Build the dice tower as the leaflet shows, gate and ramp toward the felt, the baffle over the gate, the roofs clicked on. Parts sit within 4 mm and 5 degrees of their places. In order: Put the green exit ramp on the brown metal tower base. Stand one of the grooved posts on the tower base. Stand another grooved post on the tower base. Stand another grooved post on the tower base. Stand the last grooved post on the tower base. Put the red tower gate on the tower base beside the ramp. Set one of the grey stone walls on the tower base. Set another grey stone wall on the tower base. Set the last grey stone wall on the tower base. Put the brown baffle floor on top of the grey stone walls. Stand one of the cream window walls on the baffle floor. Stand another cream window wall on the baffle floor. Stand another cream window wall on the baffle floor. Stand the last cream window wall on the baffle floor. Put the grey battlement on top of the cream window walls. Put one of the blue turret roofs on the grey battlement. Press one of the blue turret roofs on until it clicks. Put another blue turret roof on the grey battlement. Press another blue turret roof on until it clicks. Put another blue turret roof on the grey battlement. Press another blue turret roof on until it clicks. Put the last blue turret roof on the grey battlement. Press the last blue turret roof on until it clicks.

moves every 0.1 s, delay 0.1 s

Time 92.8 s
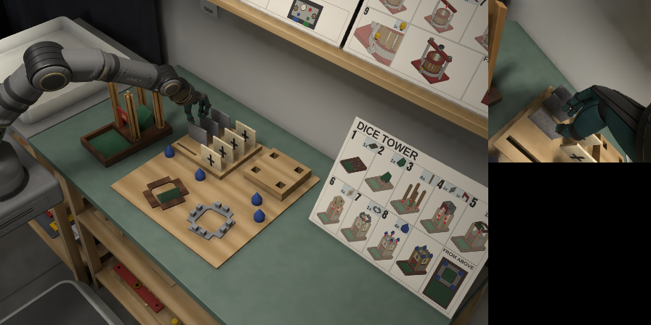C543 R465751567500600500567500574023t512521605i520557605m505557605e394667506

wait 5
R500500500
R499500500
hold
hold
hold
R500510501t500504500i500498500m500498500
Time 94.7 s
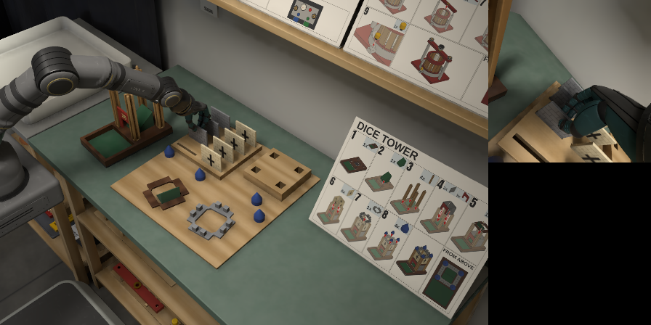C543 R465760567500600500567500574013t513528604i520553605m505553605e397671507

Rt500501500
Rt500504500i498496499m499496498
Rt500504500i498495499m499496498
Rt500504500m499496498
Rt501505499i500495498m499496498
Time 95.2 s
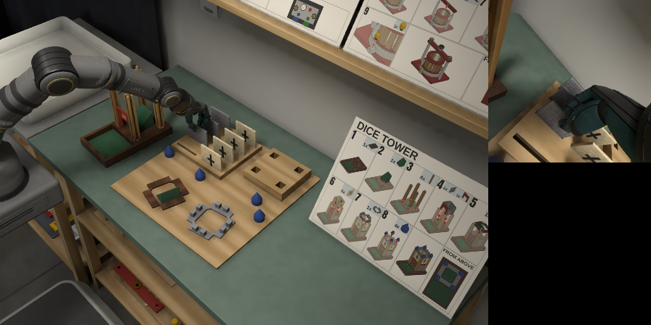C543 R465760567500600500567500574005t513531604i518549604m504549603e397671507

Rt501506499i500495498m500496498
Rt501507498m500496498
Rt500508498i499496498m500496498
Rt500508497
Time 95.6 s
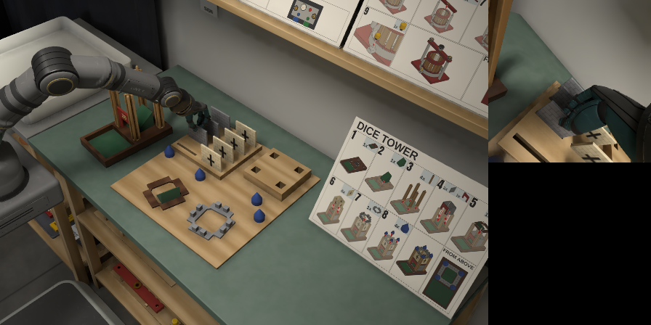C543 R465760567500600500567500574002t513532604i518547603m504547602e397671507

Rm500496498
hold
hold
R500494500
R500488500
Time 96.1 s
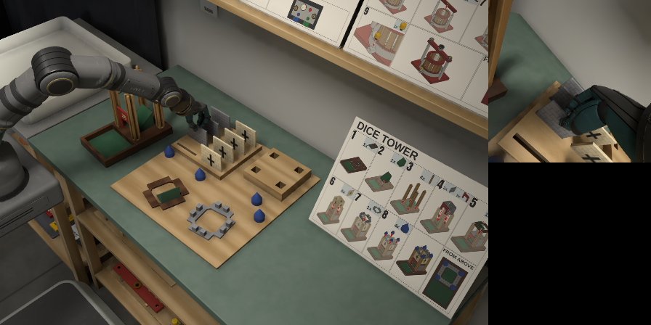C543 R465760567500600500567500574002t513532604i518547603m503547602e397671507

R500480500
R500472501
R498460503499501500500
R496449506499501501500
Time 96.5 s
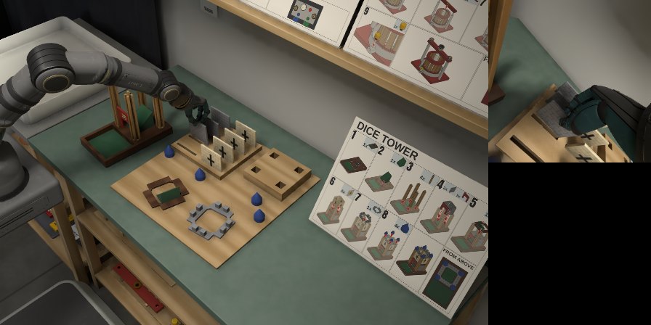C543 R465752568500600500568500574002t513532604i518547603m503546602e394667506

R490438513498501502500
R484431520498502502500
R476429527498502503500
R468430533498502503500
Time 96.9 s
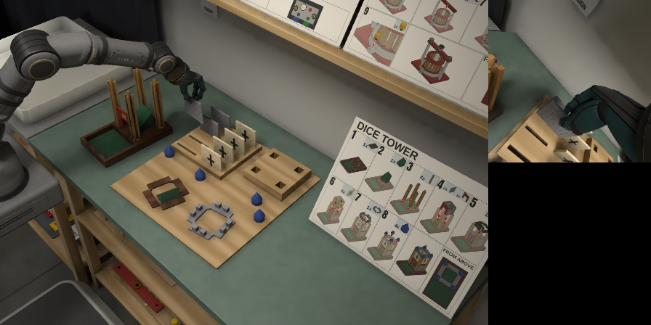C543 R461731573498600498569503572002t513532604i518547603m503546601e385659509

R460437536498502504500
R453444537498502504500
R446456536
R442467534499502503500
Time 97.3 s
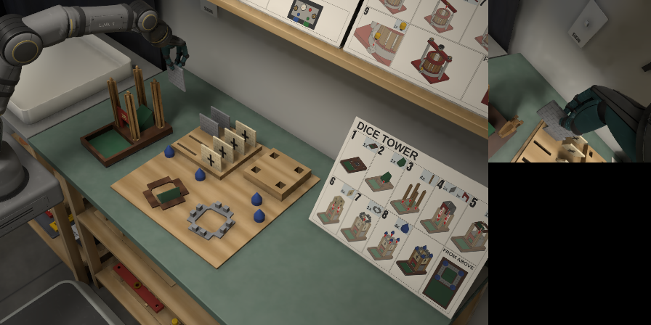C543 R447712585494600496570507571002t513532604i518547603m503546601e375653514

R444482527
R452493520499501502500
R466504512
R479509506
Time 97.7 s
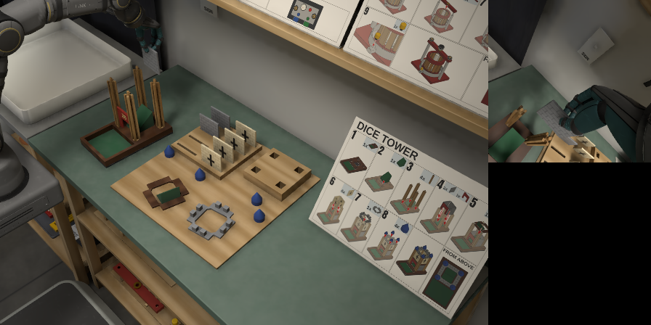C543 R430708592492600495571509570002t513532604i518547603m503546601e367650515

R490508503
R497505501500500501500
hold
hold
